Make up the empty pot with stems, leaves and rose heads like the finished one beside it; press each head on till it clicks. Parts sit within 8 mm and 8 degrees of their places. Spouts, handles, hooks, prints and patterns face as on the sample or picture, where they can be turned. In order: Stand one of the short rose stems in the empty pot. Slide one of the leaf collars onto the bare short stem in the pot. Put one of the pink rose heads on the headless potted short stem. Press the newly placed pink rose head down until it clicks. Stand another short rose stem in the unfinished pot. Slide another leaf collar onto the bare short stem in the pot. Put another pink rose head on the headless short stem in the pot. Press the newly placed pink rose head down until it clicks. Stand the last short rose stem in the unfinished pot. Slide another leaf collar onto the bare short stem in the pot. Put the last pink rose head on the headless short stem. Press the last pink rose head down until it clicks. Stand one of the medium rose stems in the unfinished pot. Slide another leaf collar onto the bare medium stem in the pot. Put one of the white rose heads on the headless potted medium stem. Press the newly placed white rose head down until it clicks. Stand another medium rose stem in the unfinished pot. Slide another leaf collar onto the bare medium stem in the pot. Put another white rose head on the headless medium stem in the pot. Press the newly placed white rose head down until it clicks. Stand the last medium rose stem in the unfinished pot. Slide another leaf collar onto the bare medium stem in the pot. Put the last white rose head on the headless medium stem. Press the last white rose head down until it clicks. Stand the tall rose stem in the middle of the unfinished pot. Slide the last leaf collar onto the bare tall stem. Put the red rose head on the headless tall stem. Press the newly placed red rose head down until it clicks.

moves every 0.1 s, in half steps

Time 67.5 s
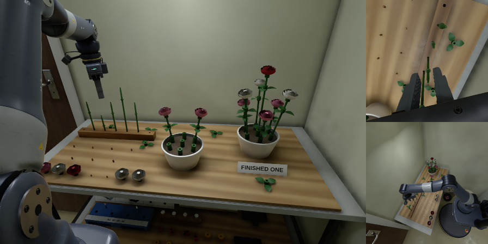C529 R416571433502600498459503591022e425490354

R474576511504484505500
R489558505
R497538499
R502516499
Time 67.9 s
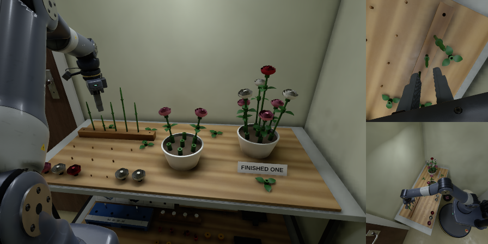C529 R410587436500600500450500586022e423494358

hold
hold
hold
R497516497
R494536496
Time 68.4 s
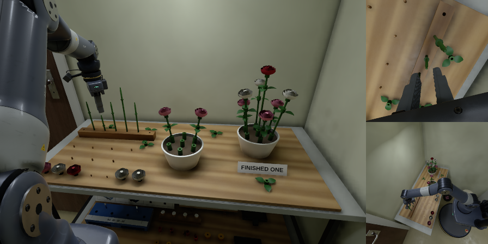C529 R410589436500600500450500586022e423495359

R496546495
R499544498
R502534499
R501520497
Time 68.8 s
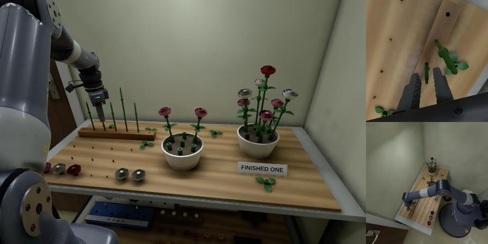C529 R409598436500600500450500586022e422499361

R501508497
hold
hold
R502498499500498500478
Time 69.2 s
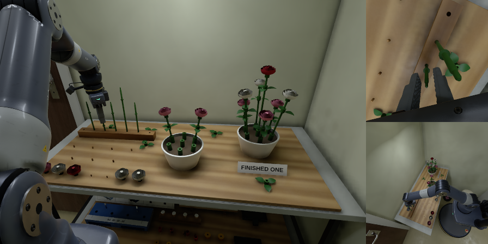C529 R409599436500600500450500586022e422499362

hold
R501498497500500500500
hold
hold
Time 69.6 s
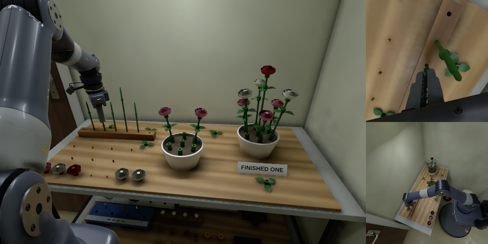C529 R409599436500600500449500586005e422499362

hold
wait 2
R501478497
R501458497
R501434497
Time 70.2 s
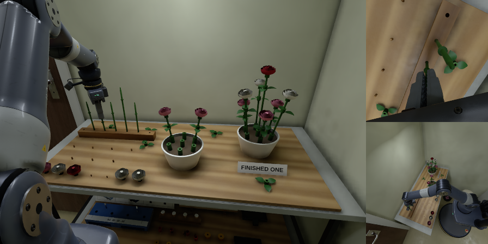C529 R409594435500600500449500586005e422497360

R505420496
R519422485
R539438469
R558454454503500501500
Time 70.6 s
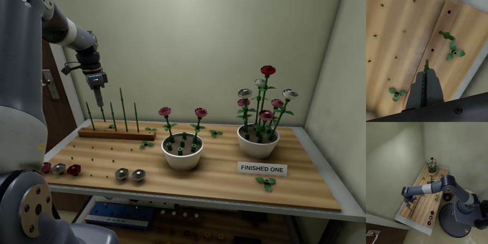C529 R415579432500600501449499586005e425490354

R574464445504500500500
R581472437505500498500
R583478436505500498500
R583482436506500499500
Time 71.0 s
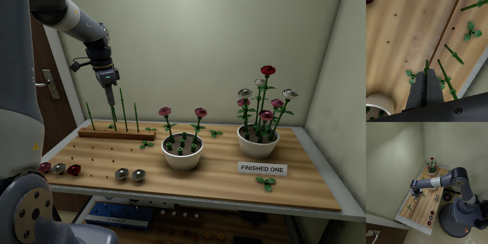C529 R432573419500600505449496586005e432478340

R583484436
R583486436504500498500
R583488436505500498500
R583488436505500498500
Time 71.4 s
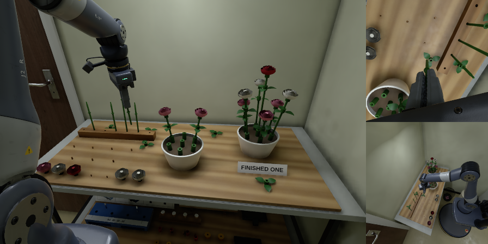C529 R448571407501600509449493586005e438471327

R583488436504500498500
R584488438504500498500
R583488436505500498500
R581490437506500499500
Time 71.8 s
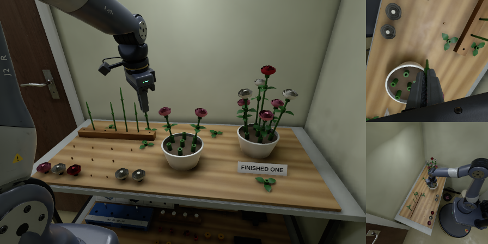C529 R466568393501599512449490585005e442467315

R583492436504500500500
R585494440504502498500
R581496442504502498500
R573502448504500498500
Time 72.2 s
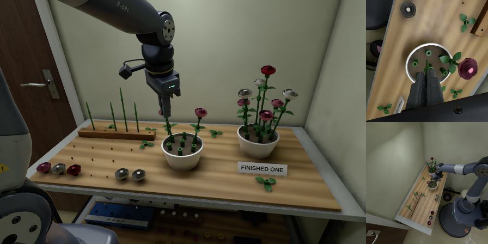C529 R486567378501599517449486585005e444466307

R560510458
R538516477
R516518493
R504512498
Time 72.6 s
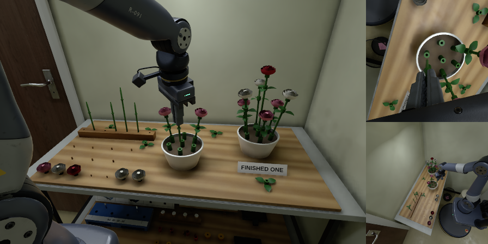C529 R492570374502599517449486585005e447466307

R500504500
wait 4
R500500500
hold
hold
R496516502
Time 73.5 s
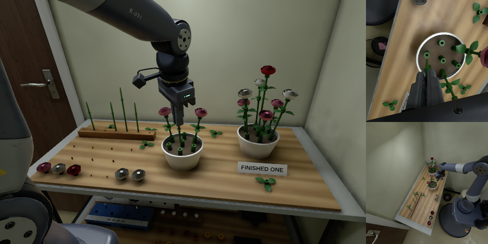C529 R492571374502599517449486585005e447466308

R495530502
R497532503
R500526504502500499500
R500520504
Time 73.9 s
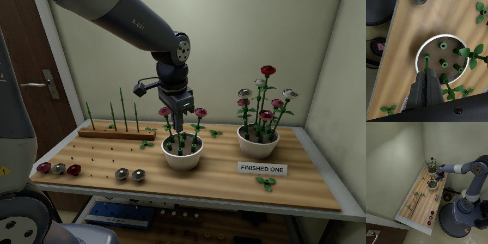C529 R492576375502599517449486585005e449467311

R498514501
R500508500
hold
hold
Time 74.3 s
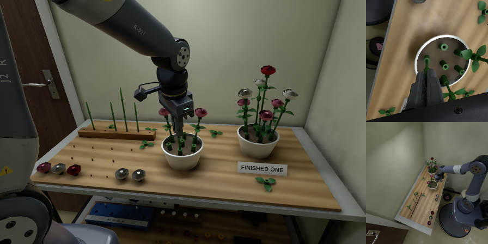C529 R492579375502598517449486585005e450468312

hold
R501512502
R502524505499500503500
R502526505
R502518504
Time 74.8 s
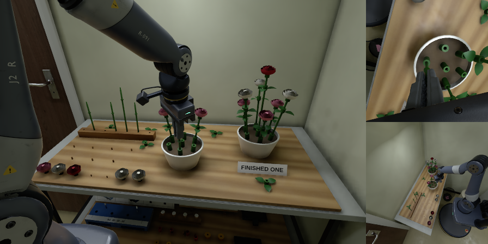C529 R492583376501599517449486585005e453469315

R500510500
R500506500500500500517
hold
R500500500
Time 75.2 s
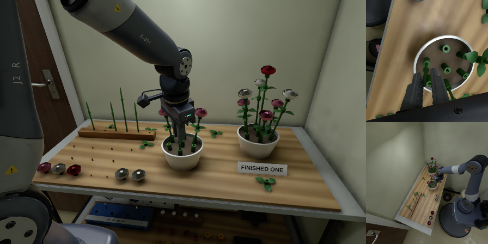C529 R492584376501599517449486585020e453469316

hold
hold
hold
R498480496
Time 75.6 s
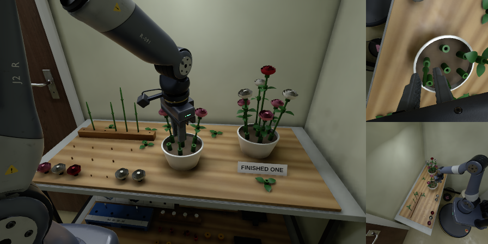C529 R492584376501599517449486585022e453469316

R499460492
R501444487
R509440485
R534460483498500501500
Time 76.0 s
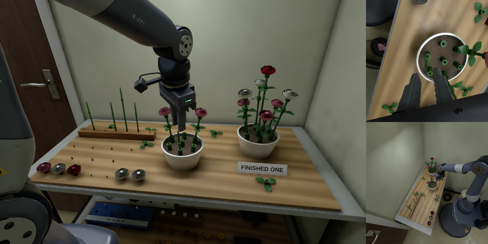C529 R494572374501599517449486585022e449467309

R562488481496500500503
R583514480494500501500
R594528480494500501500
R600538479494500501500
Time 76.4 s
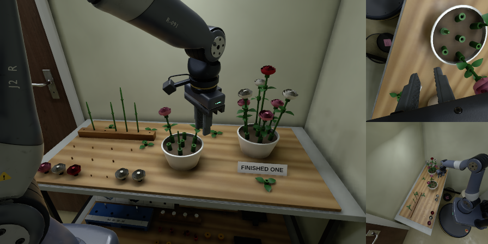C529 R512576369500599513449489586025e457470313

R598542480493500499500
R597546481493500499500
R596548483493500499500
R596550483493500499500
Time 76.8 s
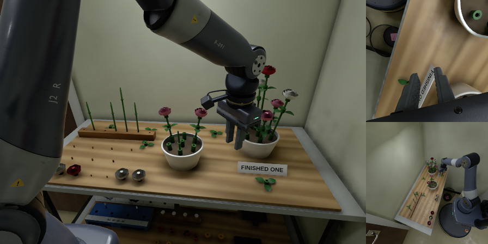C529 R531585365500600508449493586025e474478319

R593552482493500499500
R588556482493500499500
R583562485493500499500
R569564487493500499500
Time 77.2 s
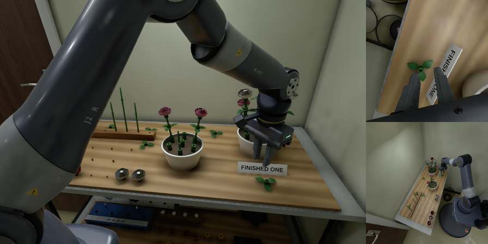C529 R552599361499600502449498586025e490491324

R551562491
R528548494497500499500
R512534497
R500516500
